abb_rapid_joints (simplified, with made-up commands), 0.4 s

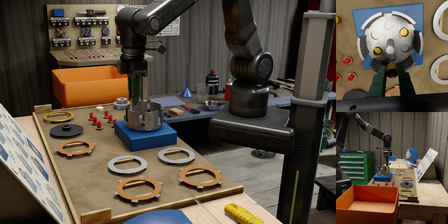R joints -67 32 86 0 62 16, 309 419 1032, 0 0 -100, -77 63 0, 18. Torso joints 500. Base. Camera -251 1359 1357, 41 -86 -32, -90 -43 2
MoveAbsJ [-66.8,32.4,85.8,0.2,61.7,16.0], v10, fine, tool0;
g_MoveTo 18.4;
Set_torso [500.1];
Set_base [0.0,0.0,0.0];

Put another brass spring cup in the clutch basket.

MoveAbsJ [-66.8,35.4,87.9,0.2,56.6,16.0], v100, fine, tool0;
g_MoveTo 8.9;
